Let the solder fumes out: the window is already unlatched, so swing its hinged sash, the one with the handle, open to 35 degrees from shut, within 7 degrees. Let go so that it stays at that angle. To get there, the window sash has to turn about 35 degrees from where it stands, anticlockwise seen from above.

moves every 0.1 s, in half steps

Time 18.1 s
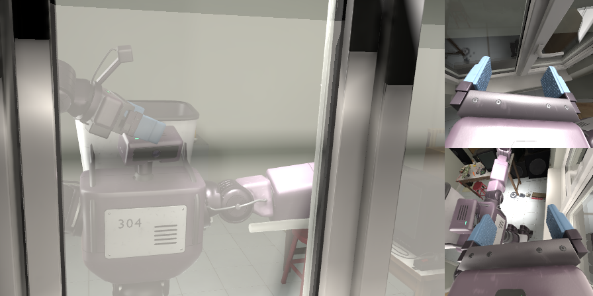C513 R468540459577540550550511414094e354554449 L572541487502541409400504500094e601591573

R500500500500500500460
R509504500497502501500
R521508500494504503500
R545518502484506507500
R567530503477510513500
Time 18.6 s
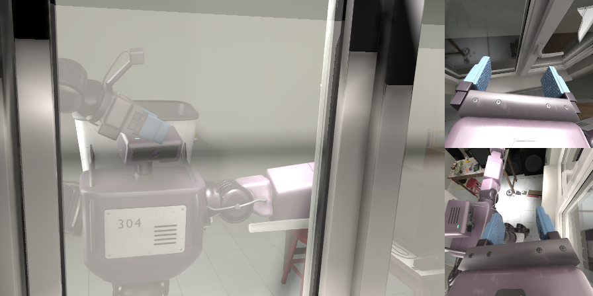C513 R474543459577546545547507412054e357552448 L572541487502541409400504500094e601591573

R583538502472512514500
R586540502469514515500
R583538498466516516500e570442518
R578538495466516516500e571438528
R574538495466516516500
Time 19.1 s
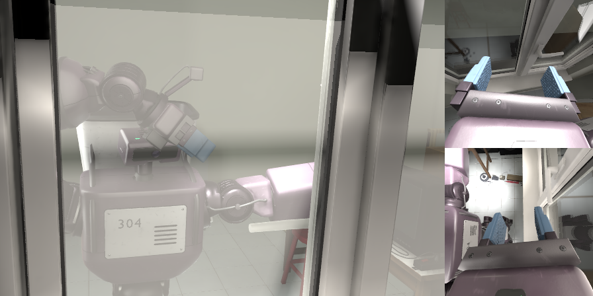C513 R494552458573565520536488408054e374540451 L572541487502541409400504500094e601591573

R568538492468516517500
R562536491466516516500
R559534489467516514500
R554534489466516516500
R549534486468516517500
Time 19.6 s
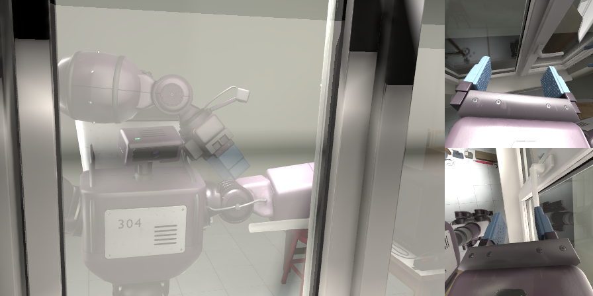C513 R510561456564576490527466410054e392527460 L572541487502541409400504500094e601591573

R544532483468514517500
R539532483466514516500
R533530482466516516500e567466560
R528530481466516516500e565470563
R522526480469514515500e558482548
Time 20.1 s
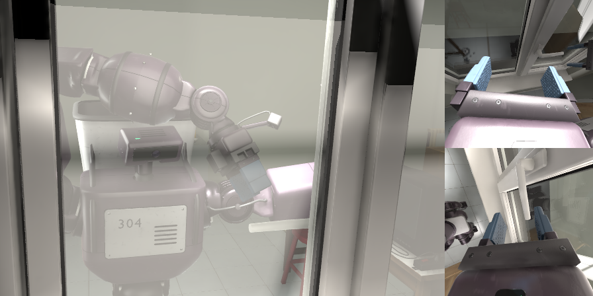C513 R518569451550577461522445420054e409519473 L572541487502541409400504500094e601591573

R518524480473512512500e549494527
R511516481479510509500e534502509
R506512489487506507500e522506501
R502506496493504505500e511504497
hold
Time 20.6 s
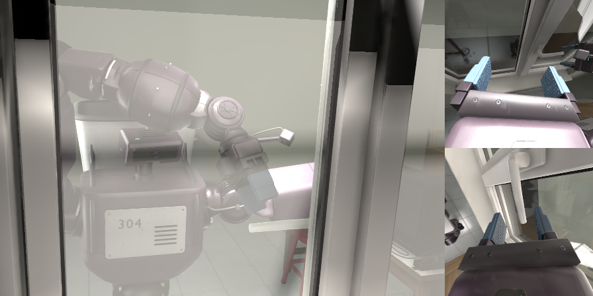C513 R521572448541574447521436426054e417519476 L572541487502541409400504500094e601591573

hold
hold
hold
R508512490
R515526481
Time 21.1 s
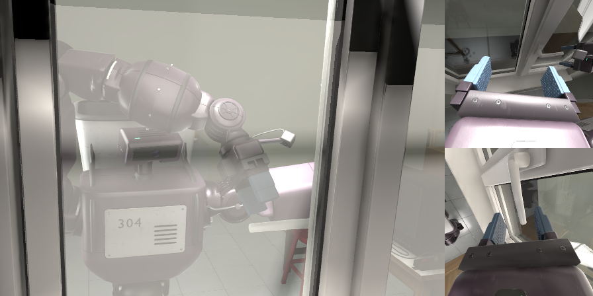C513 R521574447541574447521436426054e418519476 L572541487502541409400504500094e601591573

R524540470
R528544465
R525542468
R521534475
R513524484
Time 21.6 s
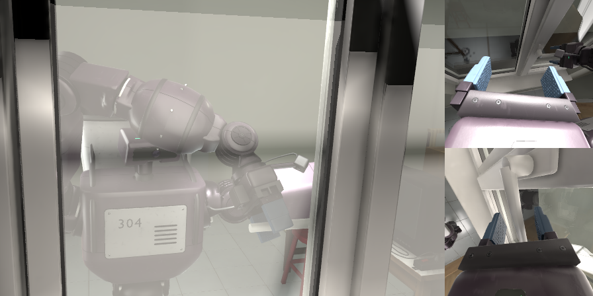C513 R527583440541574447521436426054e425525471 L572541487502541409400504500094e601591573

R508514490
R503508495
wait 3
R500500500500500500460
R500498500500500500460
R500498500500500500460
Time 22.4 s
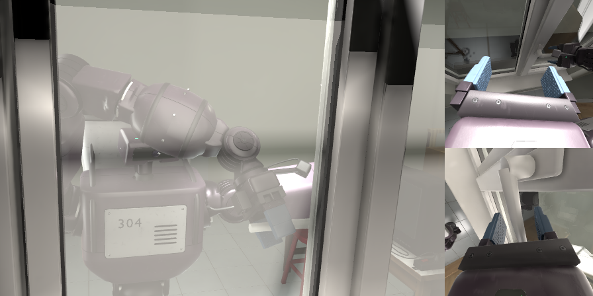C513 R528585439541574447521436426054e427526470 L572541487502541409400504500094e601591573

hold
hold
R500500500500500500461
hold
hold
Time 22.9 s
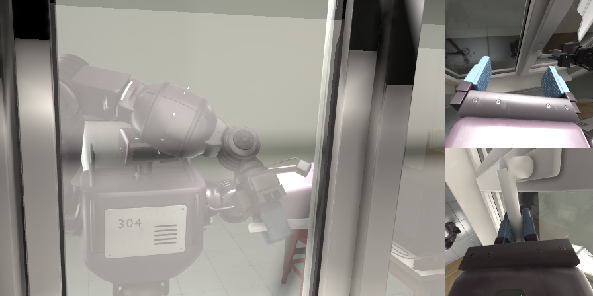C513 R528584439541574447522436426017e427526470 L572541487502541409400504500094e601591573

R498502504
R497502510501498498500
R493502521501494498500
R485502535501490498500
R478502552501486498500
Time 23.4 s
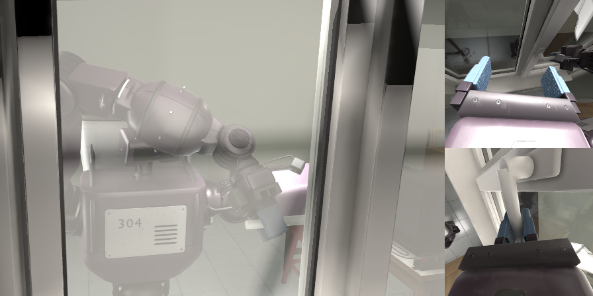C513 R526584443544574450525436428017e424524471 L573541487502541409400504500094e601591573

R471502566501482498500e463478518
R460502576501478498500e454474521
R453502581500476500500e446476518
R447502585502474501500e439486498
R441500582502474501500e436498483
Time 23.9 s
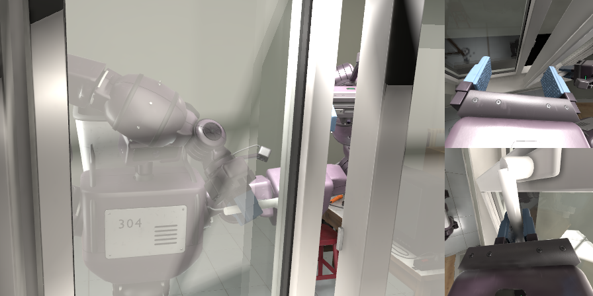C513 R516585463554574461540436435017e412519474 L573541487502541409400504500094e601591573

R439500578500474500500
R434500573500474500500
R431498572500474500500
R428498568500474500500e429510484
R432498556500478500500e434518475
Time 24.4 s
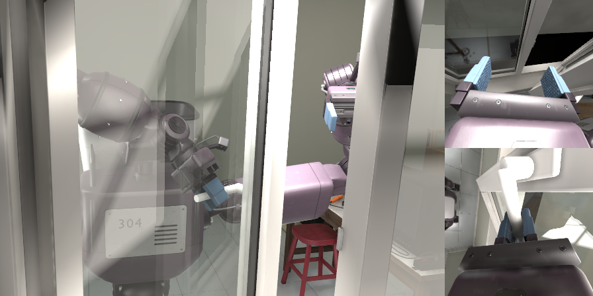C513 R500585482562574474554436446017e395520471 L573541487502541409400504500094e601591573

R442498543500482500500e443516480
R457498529500486500500e456508492
R470498518500492500500
R482498508500496500500
hold
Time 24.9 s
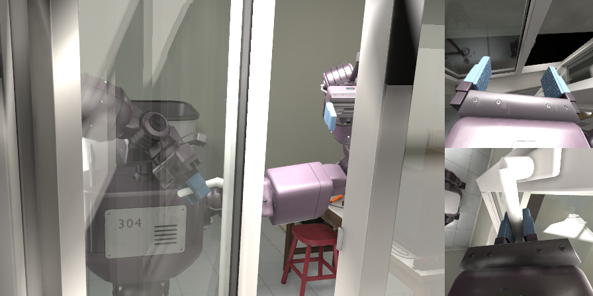C513 R491585488564574481560436452017e386522468 L572541487502541409400504500094e601591573

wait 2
R497498496500502500540
R497498496500502500540
R497498496500502500540
R497498496500502500540
R499498497500500500540
R501500498500500500531
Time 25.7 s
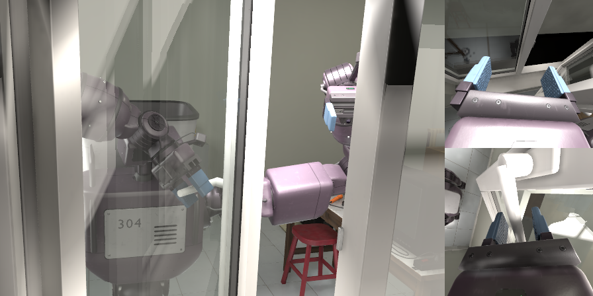C513 R491585488564574480559436452053e385522468 L572541487502541409400504500094e601591573

hold
R500500500
hold
hold
R497496501
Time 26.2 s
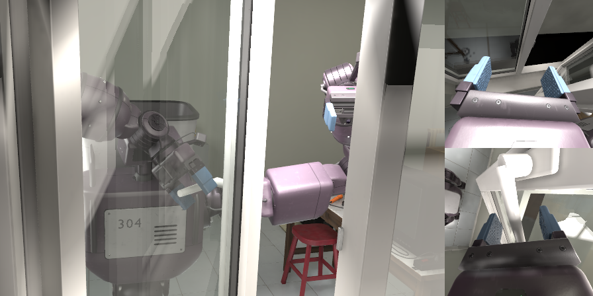C513 R491585488564574480559436451070e385522468 L572541487502541409400504500094e601591573

R492490502
R478476506
R465458510
R451444514
R443434517
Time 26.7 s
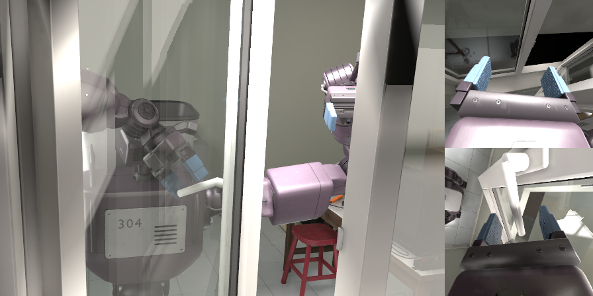C513 R485577490564574480559436451070e376523469 L572541487502541409400504500094e601591573

R442432518e426512519
R447436517e434510521
R458450514
R473468508
R485484503
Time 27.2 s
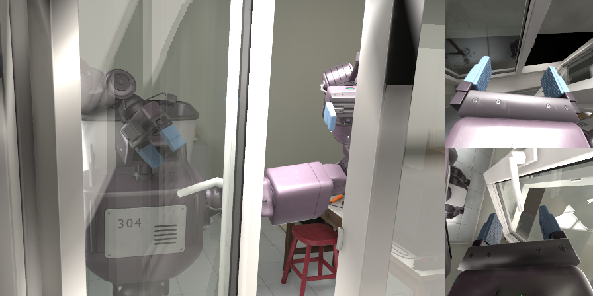C513 R473563494564574480559436452070e362526473 L572541487502541409400504500094e601591573

R495494502
hold
hold
hold
R501500498
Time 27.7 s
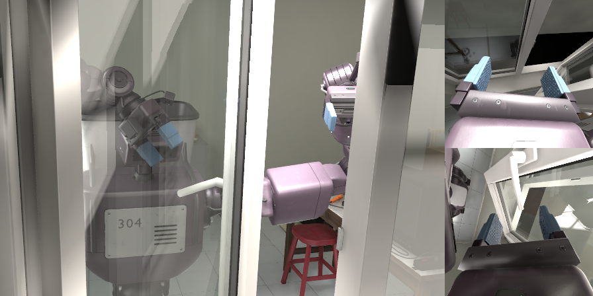C513 R472562494564574480559436451070e361526473 L572541487502541409400504500094e601591573

hold
hold
hold
hold
hold
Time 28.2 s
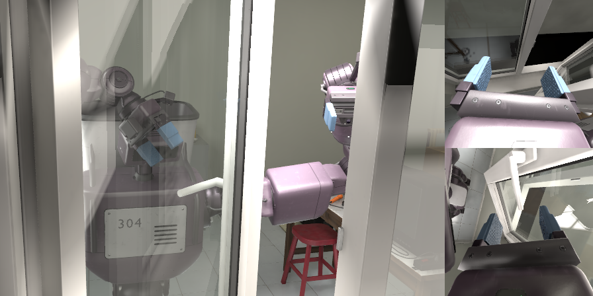C513 R472562494564574481559436451070e361526473 L572541487502541409400504500094e601591573

hold
hold
hold
hold
hold
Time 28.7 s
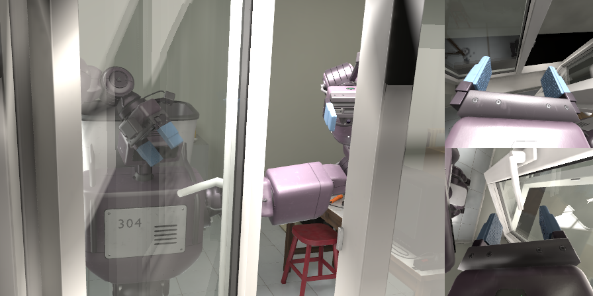C513 R472562494564574481559436451070e361526473 L572541487502541409400504500094e601591573

done
